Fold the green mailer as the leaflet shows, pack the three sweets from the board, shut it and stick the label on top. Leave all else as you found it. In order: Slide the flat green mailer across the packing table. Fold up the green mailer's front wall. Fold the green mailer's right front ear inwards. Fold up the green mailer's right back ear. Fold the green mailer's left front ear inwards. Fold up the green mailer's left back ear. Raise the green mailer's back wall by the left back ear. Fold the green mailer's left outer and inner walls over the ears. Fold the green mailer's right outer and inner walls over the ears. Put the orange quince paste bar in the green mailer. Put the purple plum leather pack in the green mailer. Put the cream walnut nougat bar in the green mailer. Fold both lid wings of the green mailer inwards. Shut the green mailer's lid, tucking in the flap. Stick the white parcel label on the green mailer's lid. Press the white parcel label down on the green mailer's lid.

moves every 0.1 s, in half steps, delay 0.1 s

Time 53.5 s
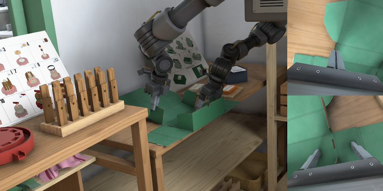C516 R554650674466589530567500574099e634572692 L498635645473594523565500576002e504550573

L517496486520502522500
L525498480514502514500
L535502473
R501526502 L542508469496502495500e504512482
L546514468493504491500e506512488
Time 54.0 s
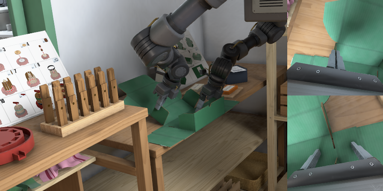C516 R554650674465589530565500576099e634572693 L503633639458584534564500577003e501555559

R502526503 L549524469491506489505
L549534469491506489500
L545542472491506489500
L537548476491506489500
L528548483
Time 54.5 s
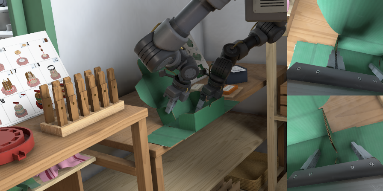C516 R554650674465589530565500576099e633571693 L514636631461587532564500577003e504559555

L521548488494506492500
L512536499
L504524505
hold
L498516507
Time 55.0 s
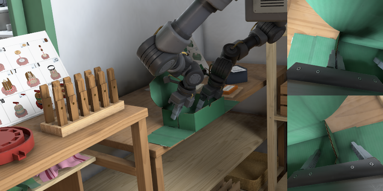C516 R554650674465589530565500576099e633571693 L518641628464588531565500576002e505561553

L498516507498504497490
R502522503500498500500
R501518502500494500460 L498514507
R501516502501492502460
R501516502501494502460
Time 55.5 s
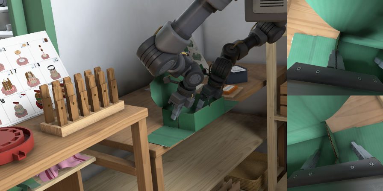C516 R554650674465589530564500576093e633571693 L518641628464588531565500576002e505561553

R501516502500496500460
R501516502500498500460
R501516502501498502460
R502516503501498502460
R501516502500498500467
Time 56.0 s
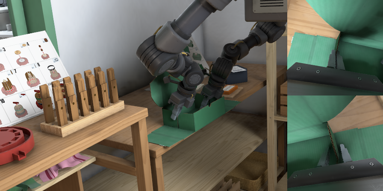C516 R554650674464589529563500577033e634571694 L518641628464588531565500576002e505561553

hold
hold
L498512504498502497522
hold
hold
L497512505498502497500
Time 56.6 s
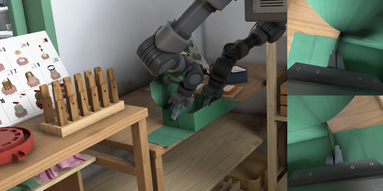C516 R554650674465589530564500577002e634571694 L518641628464588531565500576003e505561553

L495504504
hold
hold
L500502503e508512488
Le525534470
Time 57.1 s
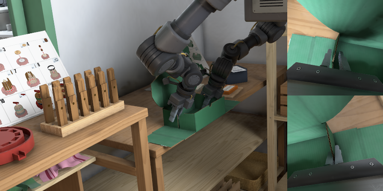C516 R554650674464589529563500578002e634571694 L517642629465589530566500575024e505561554

Re492494506 Le538548455
Le544548452
Le548544457
Le549542462
Le548538467
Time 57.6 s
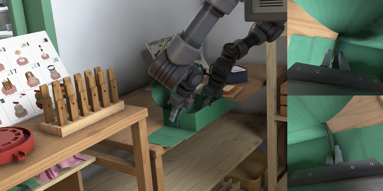C516 R554650674464589529563500578002e633570694 L517643629466589530566500575024e515572544

Le549534472
Le550532476
Le549530482
Le549526484
Le548522490
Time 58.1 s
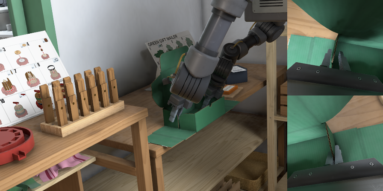C516 R554650674464589529563500578002e633570694 L517643629466589530566500575024e529582537

Le548522493
Le549520497
Le550518502
Le553516506
L502492499e545514505
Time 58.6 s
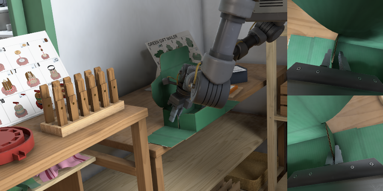C516 R554650674464589529563500578002e633570694 L517643629466589530566500575024e544588535

L513458487e510504487
L522430473e471492470
L523430449e451482447
L521450427e447476430
R507516499500498500500 L519476411e457474414
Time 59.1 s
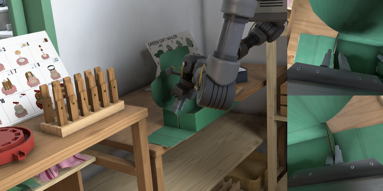C516 R554650674464589529563500578002e633570694 L521631622465589530566500575024e544588530

R512516496500496500500 L514498405e471472406
L511516404e489472402
R510516497 L507526413503498500500e505474407
L503532436517496502500e516476414
L497536457528494503500
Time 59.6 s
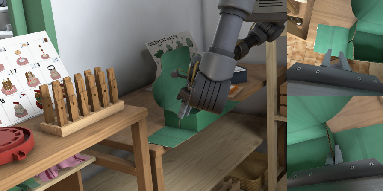C516 R554650673464589528562500578002e633570695 L525630598465588531565499576024e538580505

L494540469532492505500
L492544473533492507500
L490546475533492507500
L489548476534492504500e515488470
L490550477534492504500e516494482
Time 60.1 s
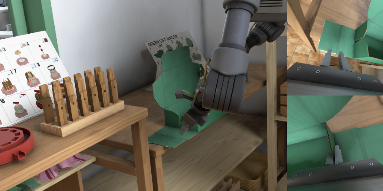C516 R555650673464589528562500578002e634570695 L524641589458575552561480577024e545575489

L490550477535492506500
L490548477535492506500
L491542479529492505500
L496526488518496504500
hold
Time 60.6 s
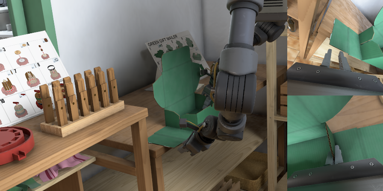C516 R555650673464589529562500578002e634570695 L521654582451554568556460572024e551576487

hold
hold
hold
hold
L498498501
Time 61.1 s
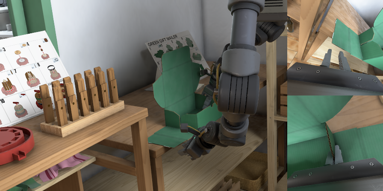C516 R555650673464589528562500578002e634570695 L521655582451552570556458571024e552577487

L500498500
hold
hold
L495502504
L483514514
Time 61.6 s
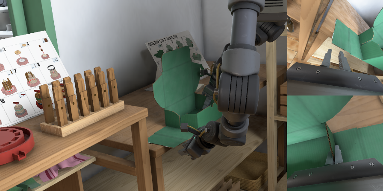C516 R555650673464589529562500578002e634570695 L521655581451552570556458571024e552577487

L469528525
L461530528500498497500
L463520527502498496500
L477482516508502491500
L491442505512504483506
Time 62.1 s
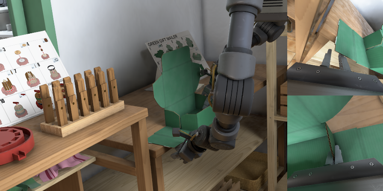C516 R555650673464589529562500578002e634570695 L513660587451552570555457571024e550580494

L499426506513506477500e452454452
L506424511513508474524e447452458
L511426520512512470500
L514428527511514469518
L516436536504518469500
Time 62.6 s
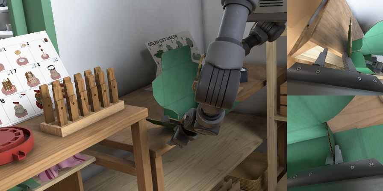C516 R555650673463589528563501578002e634570695 L514642589466552578548438562048e538569484

L518446542495524471500
L516456546485526478500
L516462549479526483500
L520466558473522488500
L524468565469518494500
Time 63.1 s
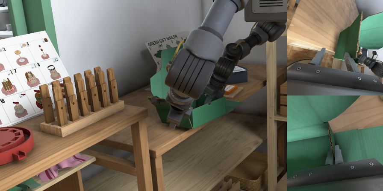C516 R555650673462589527564504577003e635570695 L518630598492561579545432558061e522561487

L523476571472514497500
L523488568479510499500
L522508567486508498500
L517522563490504497489e490522581
L513534556490502500500
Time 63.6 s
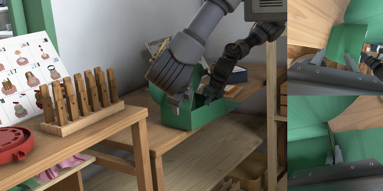C516 R555650673463589528563501577003e634570695 L524625616502578562552446566061e512565509

L510538551488500507486
L502534534481500515500
L495526522473500521500
L492524516470500524500
L490524516471498525500
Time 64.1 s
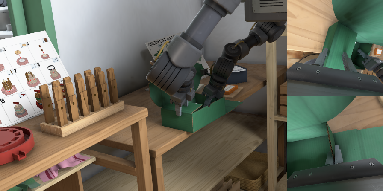C516 R555650673465589530564499577003e634570694 L526632625495587550557462573047e512569528

L488530514474498528500
L487540516475498530500
L482550516478498527500e512504564
L481554515485498522465
L481538505493500513500
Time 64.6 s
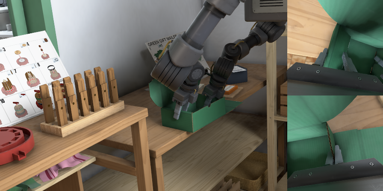C516 R555650673465589529563500577003e634571694 L523640628472592529562494579047e515572546

L483514491498500507500
L484500487
L488498491501500502500
hold
hold
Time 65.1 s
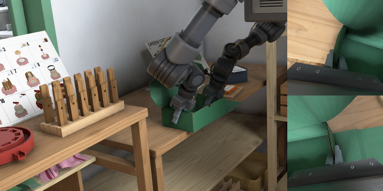C516 R555650673465589529563500577003e634570694 L519644626466590527562500579013e513570547

hold
hold
L489514511500506500500
L481526521500512500500
L481530518501510502500
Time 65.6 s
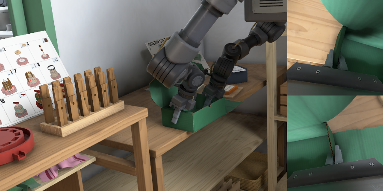C516 R555650673465589529563500577003e634571694 L518645627466590528563500577013e512569547

L486524511502506503500
R498502501500500500500 L498502501500500500500
hold
hold
hold
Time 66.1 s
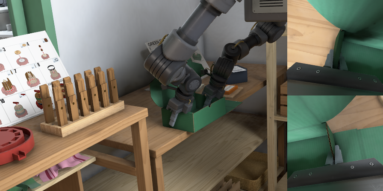C516 R555650673465589529563500577003e634571694 L516648629467590529566500575013e511568549

hold
hold
L498508501501502502500
L498514501502502503496
L497514500502502503500
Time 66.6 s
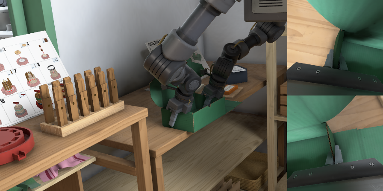C516 R555650673465589529563500577002e634571694 L516648629467590529567500575013e511567549

hold
hold
L498514501
L498518501504502505500
L496522501506502508500
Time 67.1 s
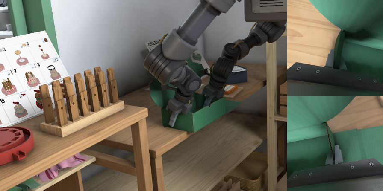C516 R555650673465589529564500577002e634571694 L516648629466589530567500575009e511567549

L493526501506502508503
L493530501506502508500
L492532499506502508500
L493530498505502506497
hold
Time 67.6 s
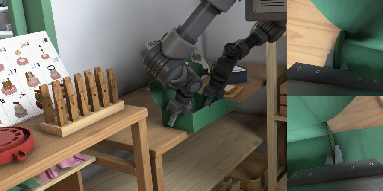C516 R556650673465589529564499577003e634571694 L515648630464587533567499574012e510566548

hold
hold
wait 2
L492534499506500508500
L490538497507500509500
L490538497506502511500
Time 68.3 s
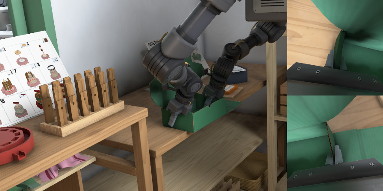C516 R556650673465589529564499577003e634571694 L515648630464587533567499575010e509566548

hold
hold
hold
hold
hold
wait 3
